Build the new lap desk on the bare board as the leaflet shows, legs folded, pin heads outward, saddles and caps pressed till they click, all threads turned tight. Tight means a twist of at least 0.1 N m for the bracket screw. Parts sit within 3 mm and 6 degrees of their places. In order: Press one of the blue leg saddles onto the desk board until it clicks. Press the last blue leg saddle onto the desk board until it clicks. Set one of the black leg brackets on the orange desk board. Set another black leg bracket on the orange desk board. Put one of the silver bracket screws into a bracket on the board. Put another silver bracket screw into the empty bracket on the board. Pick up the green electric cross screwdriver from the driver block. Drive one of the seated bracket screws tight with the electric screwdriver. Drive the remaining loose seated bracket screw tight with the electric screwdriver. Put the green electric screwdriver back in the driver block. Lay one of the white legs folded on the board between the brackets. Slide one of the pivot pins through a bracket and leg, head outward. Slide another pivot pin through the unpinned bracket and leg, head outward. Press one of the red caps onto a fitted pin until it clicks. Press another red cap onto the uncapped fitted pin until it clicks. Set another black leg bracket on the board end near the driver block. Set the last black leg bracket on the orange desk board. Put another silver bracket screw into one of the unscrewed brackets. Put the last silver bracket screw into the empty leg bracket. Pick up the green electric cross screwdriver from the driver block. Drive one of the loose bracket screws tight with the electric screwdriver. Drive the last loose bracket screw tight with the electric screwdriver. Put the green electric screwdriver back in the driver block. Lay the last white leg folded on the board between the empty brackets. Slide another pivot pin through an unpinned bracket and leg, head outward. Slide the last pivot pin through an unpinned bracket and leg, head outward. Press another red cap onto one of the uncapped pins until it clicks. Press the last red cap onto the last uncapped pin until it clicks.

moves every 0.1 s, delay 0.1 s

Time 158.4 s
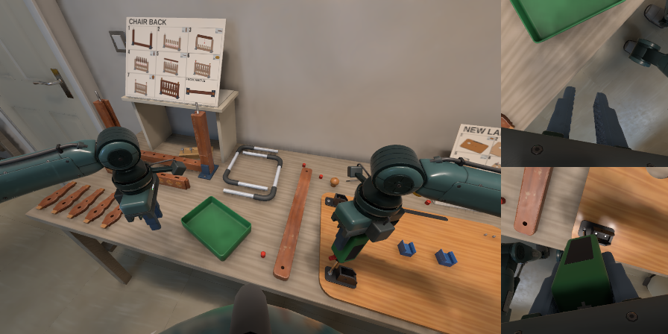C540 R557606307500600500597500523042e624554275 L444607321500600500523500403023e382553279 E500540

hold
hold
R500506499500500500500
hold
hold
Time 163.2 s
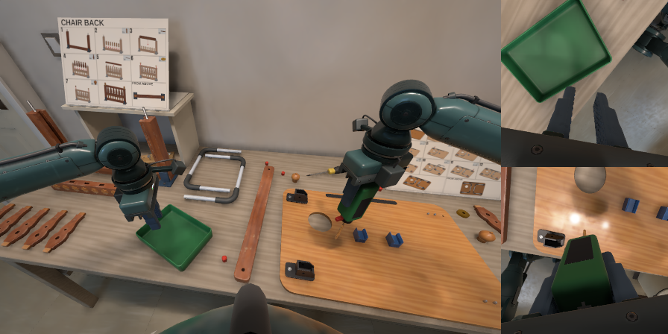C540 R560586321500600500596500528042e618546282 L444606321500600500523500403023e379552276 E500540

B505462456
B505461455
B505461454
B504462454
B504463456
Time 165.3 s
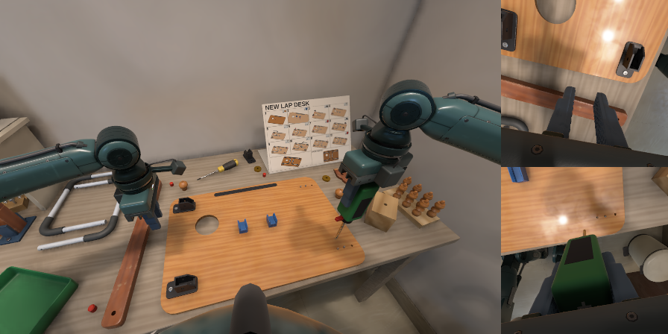C540 R560586322500600500596500528042e621546281 L444606321500600500523500403023e381552279 E500540

R536490521499516501500
R546488528499520501500
R547489528500520500500
R547490529500520500500
R547491529500520500500
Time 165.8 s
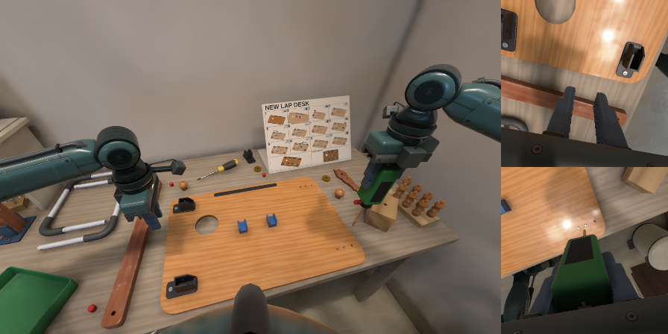C540 R577582331499600499600501503042e624545276 L444606321500600500523500403023e381552278 E500540

R547494530500519499500
R546497530501519499500
R544502530501519499500e495496509
R544506530501520498500e493496511
R542513528501520498500
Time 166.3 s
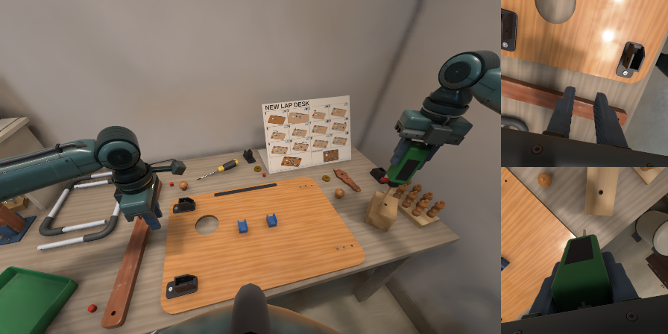C540 R601581347498600499595502468042e623544278 L444606321500600500523500403023e381552279 E500540

R537517524501518498500
R523513515501511498500
hold
hold
R499499500500500500500
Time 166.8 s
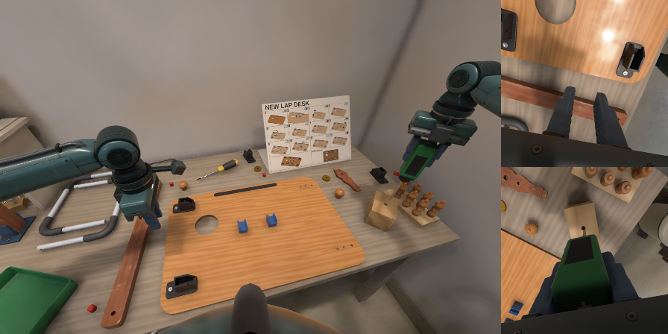C540 R616587356500600500584500445042e619544283 L444606321500600500523500403023e381552278 E500540

hold
hold
hold
hold
R499498500
R498498500
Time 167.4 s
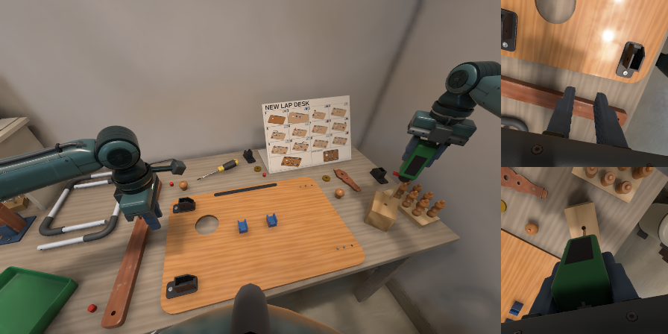C540 R616587356500600500584500445042e619544283 L444606321500600500523500403023e381552279 E500540

hold
hold
hold
R500507499
R499514499501501500500
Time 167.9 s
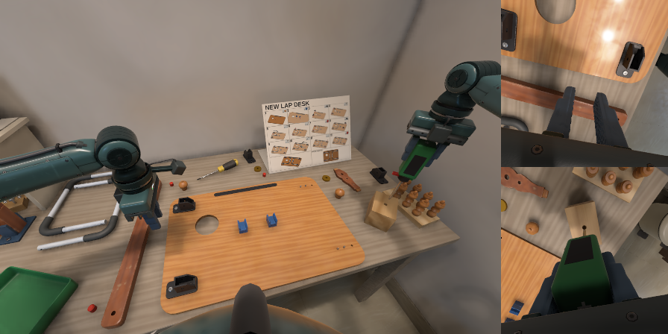C540 R616587356500600500584500445042e619544283 L444606321500600500523500403023e381552279 E500540

R500515499
R500510499
R500508499
R499507500
R500504500
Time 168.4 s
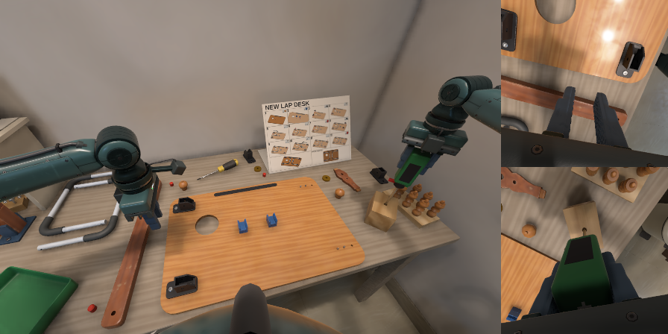C540 R616594356500600501583500445042e620547281 L444606321500600500523500403023e381552279 E500540

hold
R500499500
hold
R500501500
R500510500
R500521500
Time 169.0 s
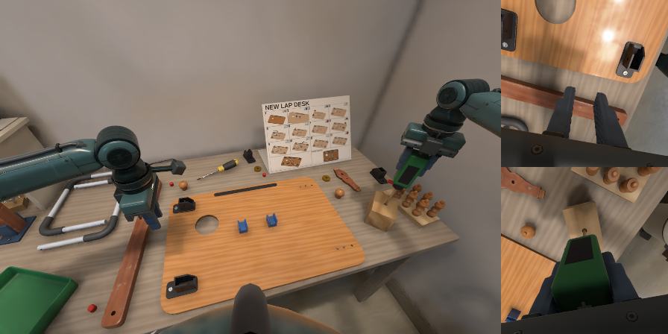C540 R616595356500600501583500445042e620548281 L444606321500600500523500403023e381552279 E500540

R500527499
R499526499
R499520500
R500512500
R500505500
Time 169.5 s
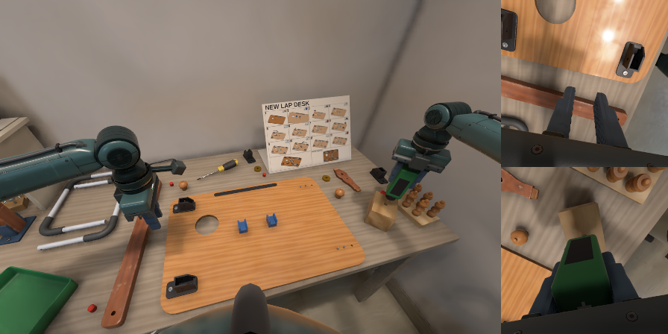C540 R615608356501600501583500445042e620552281 L444606321500600500523500403023e381552279 E500540

hold
hold
hold
R500500500500500500526
hold
hold
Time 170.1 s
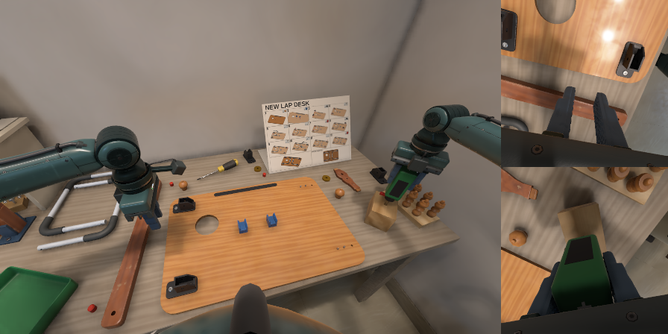C540 R616609356500600501583500445048e620553281 L444606321500600500523500403023e381552279 E500540

hold
hold
hold
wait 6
R501484500e501491501 L500488500
R501467500e502484500 L500476500
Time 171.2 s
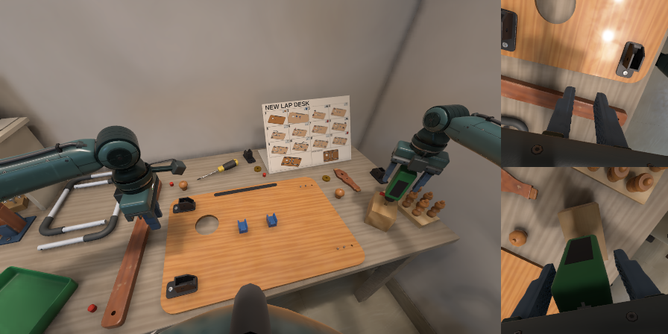C540 R616608356500600501583500445068e620553281 L444606321500600500523500403023e381552279 E500540

R500458500 L500469500
R497461500500499500484 L500472500
R481466503500493500500 L500482500
R462474507500487500483
R449485508500484500500
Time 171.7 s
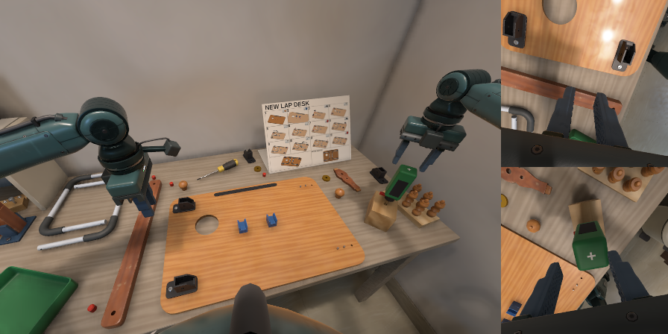C540 R611589357500600501587500450050e620546282 L444593321500600500523500403023e381548280 E500540

R445494508499484500500
R445501508499486500500
R449503509499488500500e479499521
R468503506500493501500
R488501502
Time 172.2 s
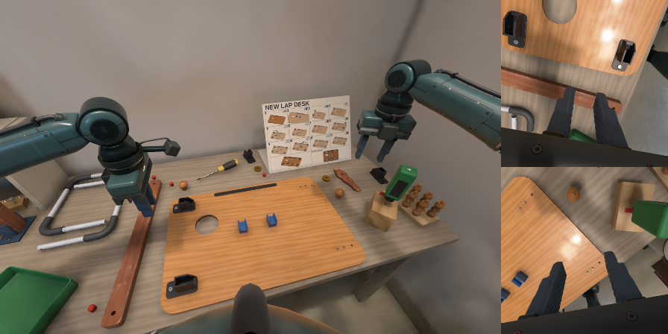C540 R583587361500600500596500474046e611545292 L444594321500600500523500403023e382548279 E500540

hold
R501500500500500500500
hold
hold
hold
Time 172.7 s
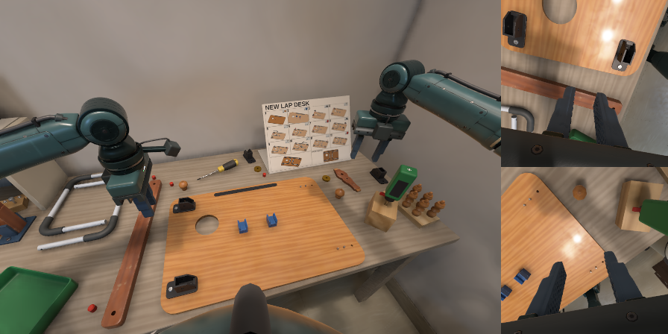C540 R583587362500600500597500474046e610545293 L444594321500600500523500403023e382548279 E500540

L499500500
hold
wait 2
R500502500 L501502500
R500507500e500506500 L500507500e500506500
R500514500e500514500 L500514500e500513500
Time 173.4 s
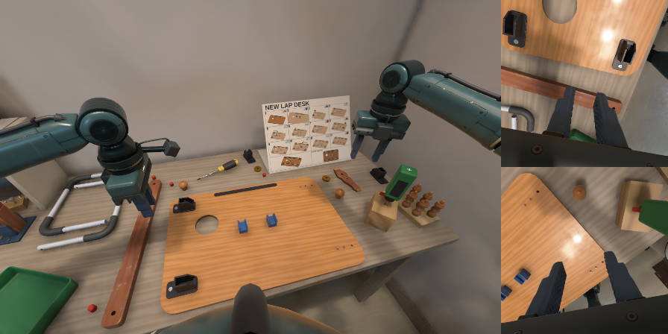C540 R583588362500600500597500474046e610545293 L444594321500600500523500403023e381548279 E500540

R500520500e500520500 L500520500e500519500
R500525500e500523500 L500525500e500522500
R500527500e500524500 L500527500e500524500
R500526500e500524500 L500525500e500524500
R500522500e500522500 L500522500e500523500
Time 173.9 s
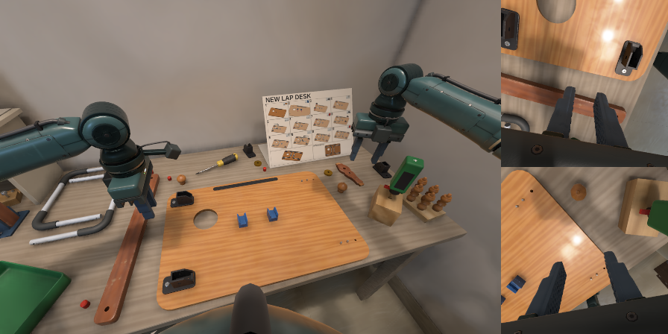C540 R583589361500600500597500474046e610546293 L444596321500600500523500403023e381548279 E500540

R500520500e499521500 L500520500e500521501
R500521500e499522501 L500522500e500522500
R500519500e499520501 L500520500e500520500
R500518500e500518500 L500518500e500518500
R500517500e500517500 L500517500e500518500
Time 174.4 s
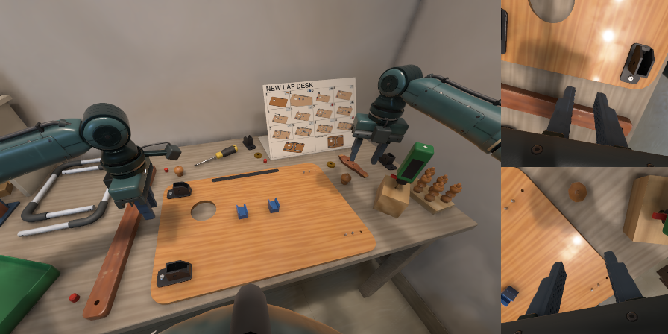C540 R583590362500600500597500474046e610547293 L444596321500600500523500403023e381549279 E500540

R500518500e500517500 L500517500e500518500
R500517500e500517500 L500517500e500517500
R500516500e500517501 L500516500e500516500
R500511500e499515501 L500512500e500516501
R500505500
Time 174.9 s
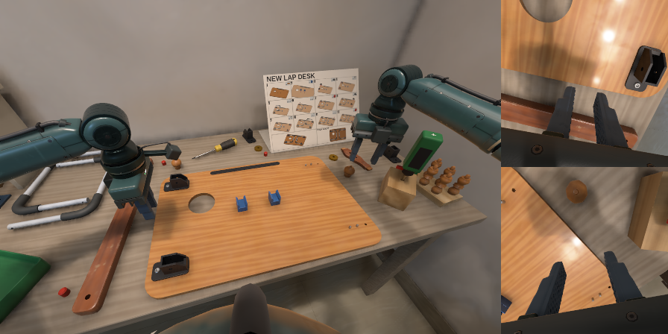C540 R583589362500600500597500474046e610546293 L444596321500600500523500403023e381549279 E500540

hold
hold
hold
hold
hold
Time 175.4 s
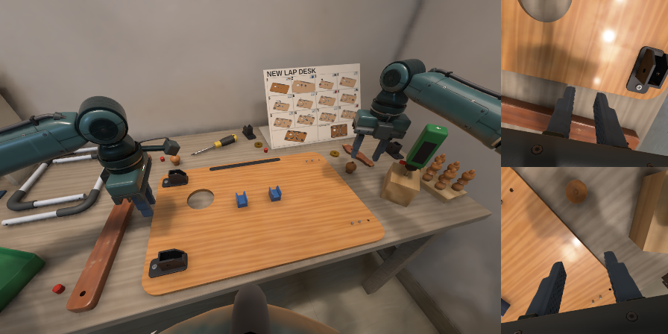C540 R583587362500600500597500474046e610545293 L444593321500600500523500403023e381547279 E500540

B500502501
B501504502
B501507503
B501509505
B502512506
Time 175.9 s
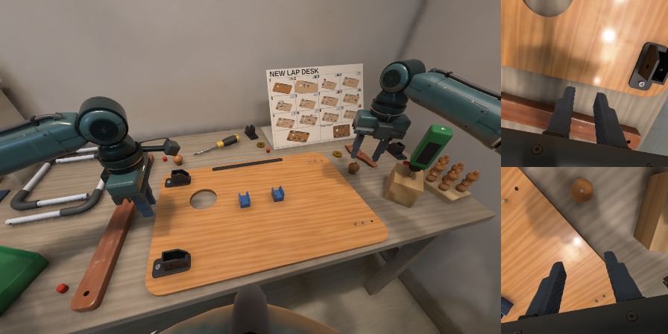C540 R583587362500600500597500474046e610545293 L444593321500600500523500403023e382547279 E500540

B503514508
B503517509
B503519510
B503521511
B503523512
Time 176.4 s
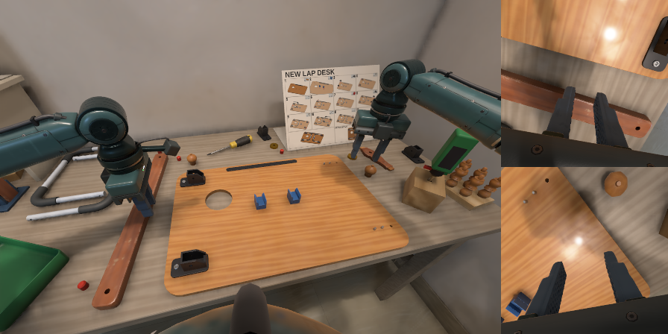C540 R583587362500600500597500474046e611545292 L444593321500600500523500403023e383548280 E500540

B504526514
B504528515
B505530516
B505531516
B505533517
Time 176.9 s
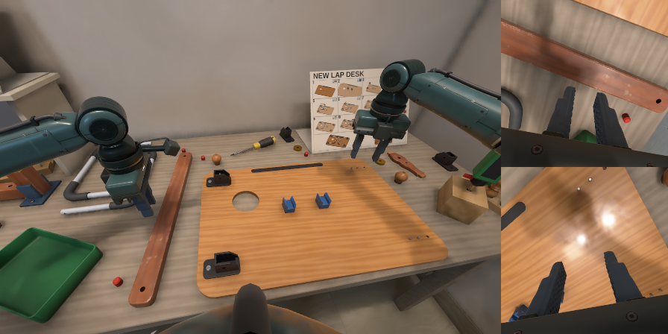C540 R583587362500600500597500474046e612545292 L444593321500600500523500403023e383548280 E500540

B505535518
B505536519
B505537520
B506539521
B506540521
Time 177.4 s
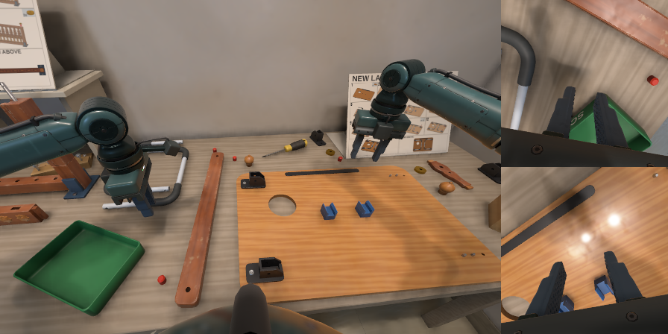C540 R583587362500600500597500474046e612545292 L444593321500600500523500403023e384548280 E500540

B506540521
B506541522
B506541522
B506542522
B506542522
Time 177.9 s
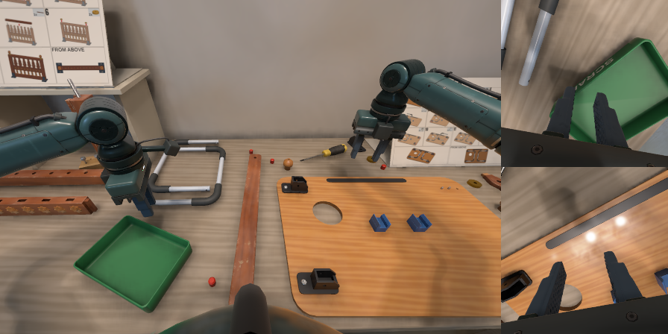C540 R583587362500600500597500474046e613545292 L444594321500600500523500403023e384548280 E500540

B506542522
B506541522
B506541522
B506540521
B506540521
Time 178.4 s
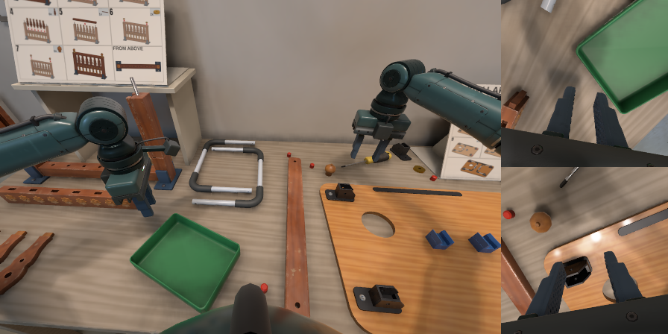C540 R583587362500600500597500474046e612545292 L444593321500600500523500403023e384548280 E500540

B506539521
B505539520
B505537519
B505536519
B505534518
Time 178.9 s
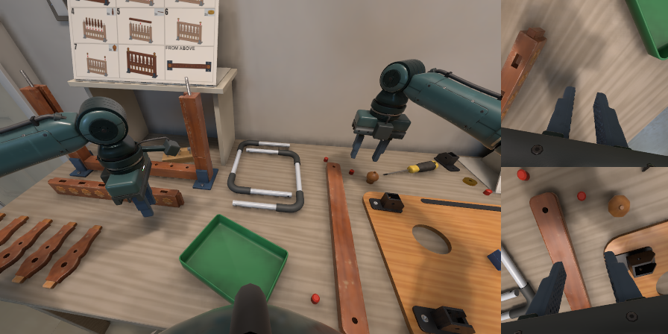C540 R583587362500600500597500474046e612545292 L444593321500600500523500403023e384548280 E500540

B505533517
B505531516
B505529516
B504527515
B504525513
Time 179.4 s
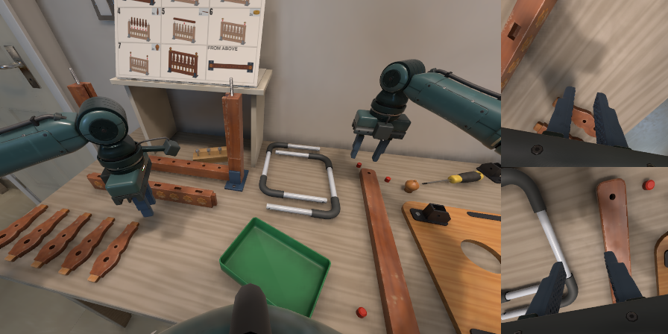C540 R583587362500600500597500474046e612545292 L444593321500600500523500403023e383548280 E500540

B503522512
B503520511
B503518510
B503516508
B502514507
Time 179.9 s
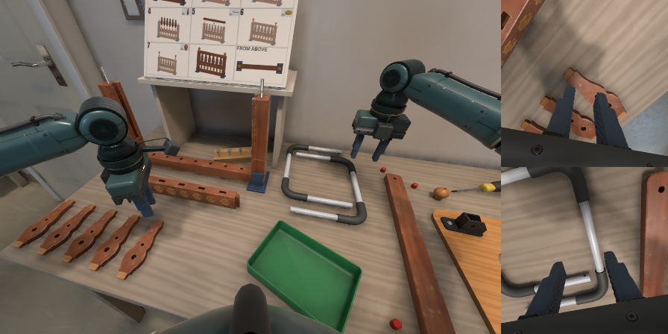C540 R583587362500600500597500474046e611545292 L444593321500600500523500403023e383548280 E500540

B502511505
B501508504
B501505503
B500503502
hold
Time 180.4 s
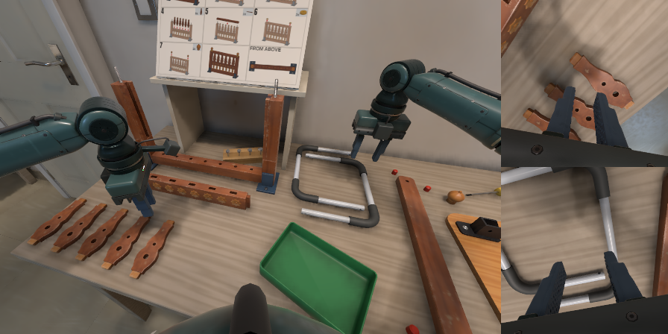C540 R583587362500600500597500474046e610545293 L444593321500600500523500403023e382548279 E500540

hold
hold
hold
hold
R515510504
R529521508
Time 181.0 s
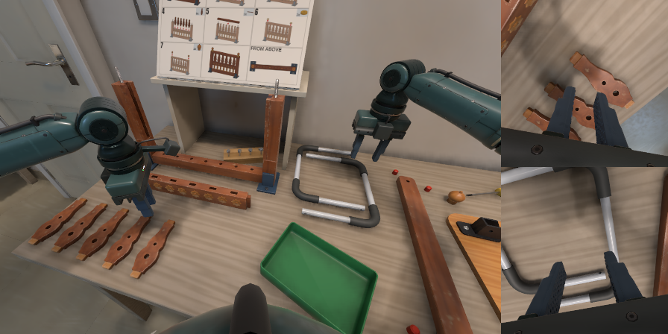C540 R583587362500600500597500474046e610545293 L444593321500600500523500403023e381548279 E500540

R534531509
R528531507500499499500
R517521504
hold
R500500501500500500500
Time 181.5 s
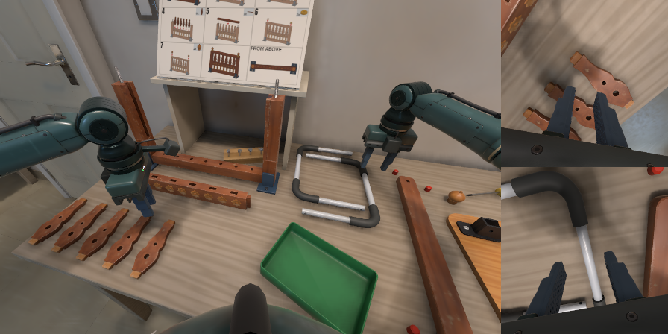C540 R596600365500600500597500475046e610549292 L444593321500600500523500403023e381548279 E500540

hold
hold
R500513500
R500526501
R501532501500501500500
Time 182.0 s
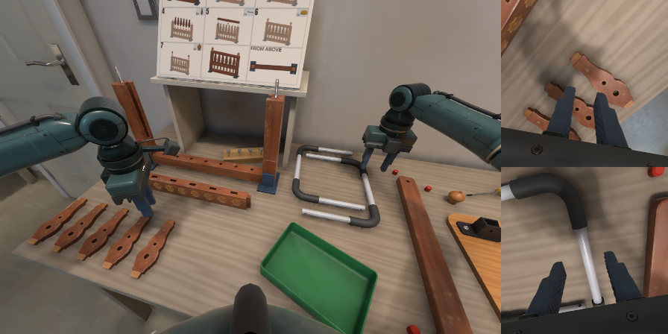C540 R596601365500600500597500475046e610550292 L444593321500600500523500403023e381548279 E500540

R501528501
R500523500
R500518500
R500510500
hold
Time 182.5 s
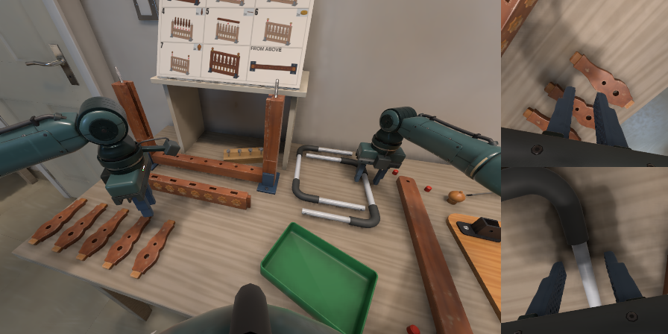C540 R596615366500600500597500474046e609556292 L444593321500600500523500403023e381548279 E500540

R500500500
hold
R500500500500500500460
R500500500500500500460
R500500500500500500460
R500500500500500500465
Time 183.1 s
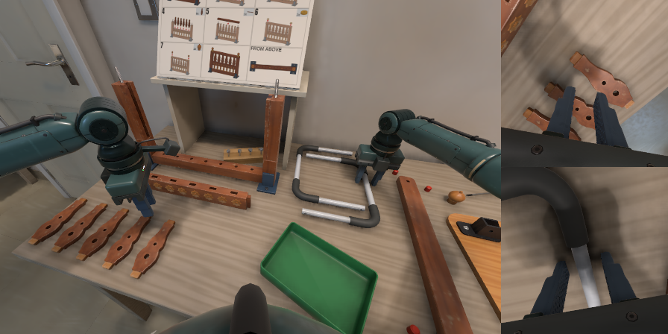C540 R596616366500600500597500474035e609556292 L444593321500600500523500403023e381548279 E500540

hold
hold
hold
hold
R500483500e502490501 L506500507502507499500
R500469500e503485501 L511500515505515498500
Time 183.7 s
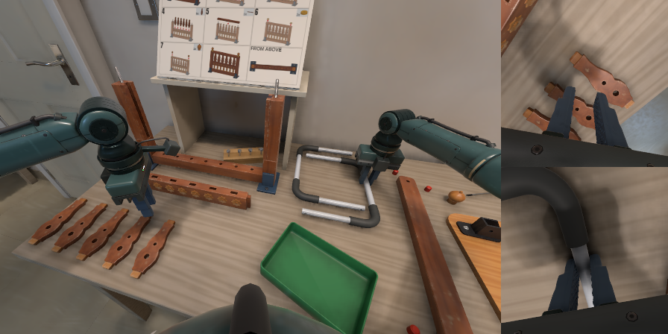C540 R596616366500600500597500474015e609556292 L444593321500600500523500403023e381548279 E500540

R500473500e503486500 L514499518506518497500
R500490500e500495502 L514499518506518497500
L514500518506518497500
R500499500 L514500518507518498503
L514499518507518499500
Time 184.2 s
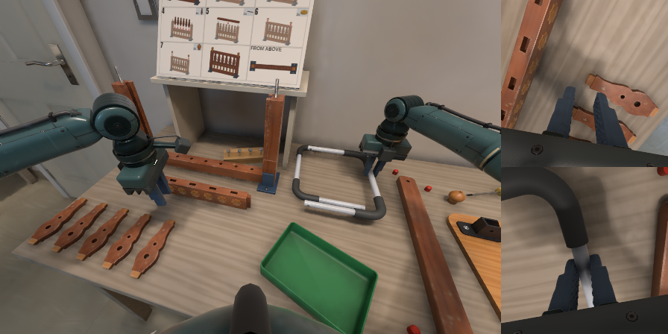C540 R596607366500600500597500474015e610552292 L451593330505599509494509401023e385548283 E500540

L514499519507518499500
L514499519507518499500
L514499519508518499500
L515499519508518499500
L515500519508517500500
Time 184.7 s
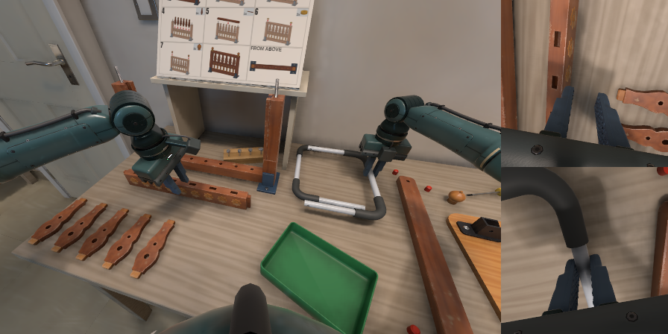C540 R596607366501600500597500474015e610552292 L458593339511598518462521410026e389549288 E500540

L514500519508517501500
L514500519508518501503e507498507
L514500520508517501500
L515499520509517501500
L515499520509517502500
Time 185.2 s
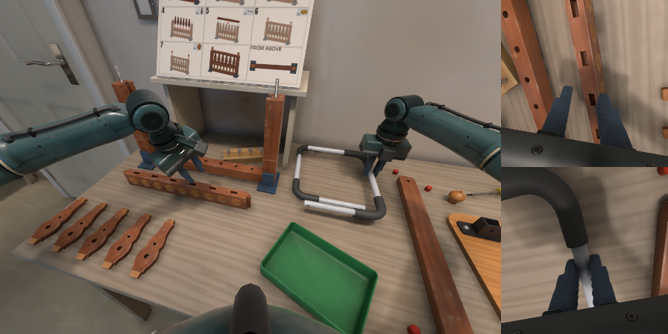C540 R596607366501600500597499474015e610552292 L466593350517595527436532430029e394549292 E500540

L515500520509517502500
L514500520509517502500
L514500520509517502500
L514500520509516503500
L515501520510516503500
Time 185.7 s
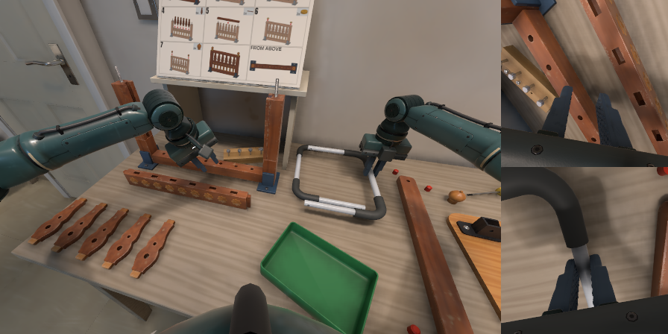C540 R596607366501600500597500474015e610552292 L473592360524590536417538460029e399551297 E500540

L515501519510516504500
L514501520510516504500
L514501520510516504500
L514501519510515504500e511500506
L514501518511515504500e512498507
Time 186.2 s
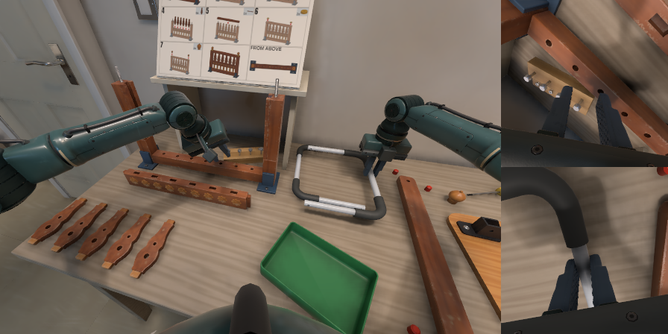C540 R596607366501600500597500474015e610552292 L481593371529585543407536492029e405552301 E500540

L514501519511515505500
R499500500499500501500 L513503518511515505500
L513502518511515505500
R500499500 L512502517511515506500
L512503517512514506500
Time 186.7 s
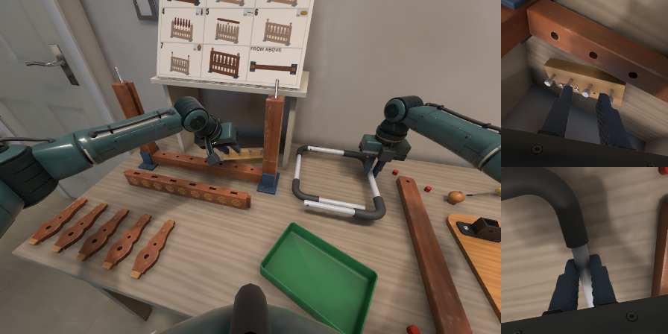C540 R596608366500600499597500474015e610552292 L488595380535579550406525524029e412553304 E500540

L511504516512514506500
L510504515512514506500
L510504514512514507500
L510504513511512507500
L506502508507508504500
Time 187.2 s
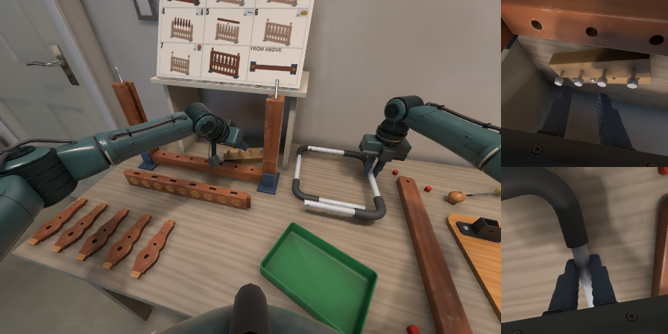C540 R596607366500600499597500474015e610552292 L494597388539573556415506552029e417555306 E500540

hold
L499500500
L500500500
L501501501
L507507506500503500500
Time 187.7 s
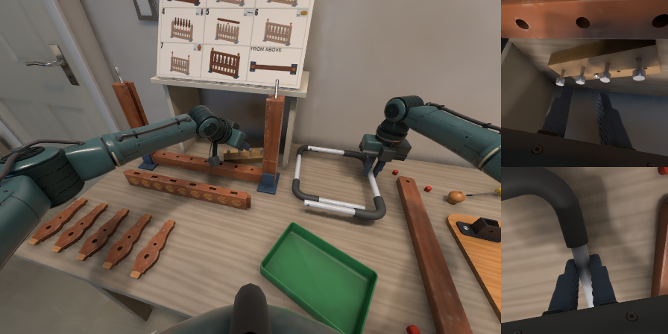C540 R596607366500600499597500474015e610552292 L496597391541571558418500558029e419555306 E500540

L514513512500505500500
L516515514500505500500
L513513513501504500500
L509511510
L506510508
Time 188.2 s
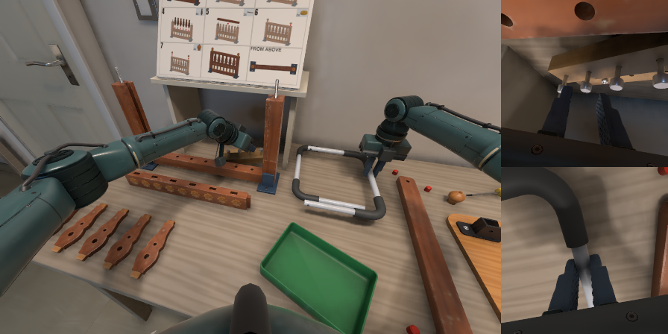C540 R596607366500600499597500474015e610552292 L501603396545571555423500563029e428559308 E500540

L504506505
L501502502
hold
hold
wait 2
L500499500
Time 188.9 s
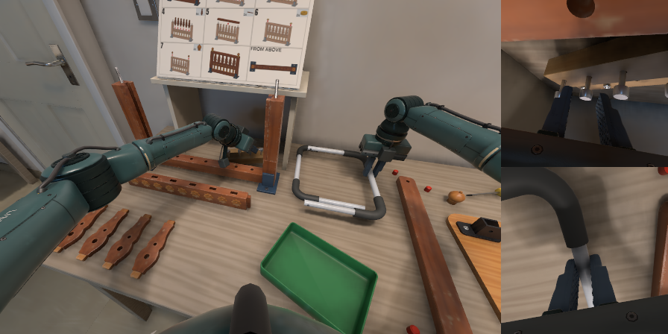C540 R596607366500600499597500474015e610552292 L503605398545570555423499564029e432560309 E500540

hold
hold
L501500500
L501500500500501500500
L500500500500501500471
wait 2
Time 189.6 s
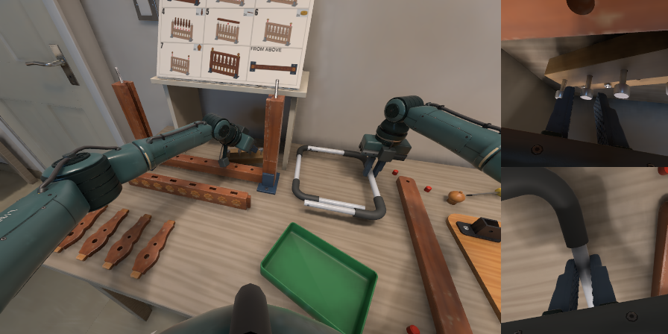C540 R596607366500600499597500474015e610552292 L503605398545570555423499564020e432560309 E500540

hold
hold
hold
hold
hold
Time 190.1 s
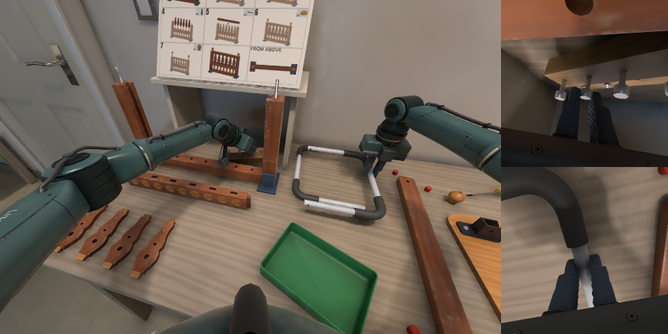C540 R596607366500600499597500474015e610552292 L503605398545570555423499564012e432560309 E500540

hold
R510479497 L500493500e499492502
R521459493 L500486500e498488503
R527448491 L500481500e498490502
R525454491500500500500 L500483498500500501500
